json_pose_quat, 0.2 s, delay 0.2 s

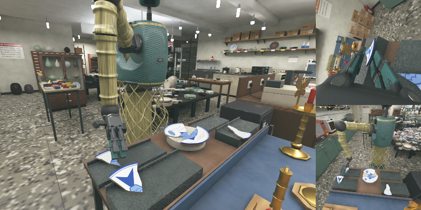R 675 -580 899, 89 -23 -39, -41 -2 -91, 26. Base. Camera 1130 -772 1213, -75 61 -28, 63 78 2
{"arm": {"position": [0.675, -0.580, 0.899], "rotation": [0.311, -0.549, 0.629, -0.455], "gripper": 0.026}, "base": [0.000, 0.000, 0.000]}

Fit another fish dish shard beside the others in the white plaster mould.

{"arm": {"position": [0.698, -0.588, 0.875], "rotation": [0.320, -0.547, 0.628, -0.452]}}
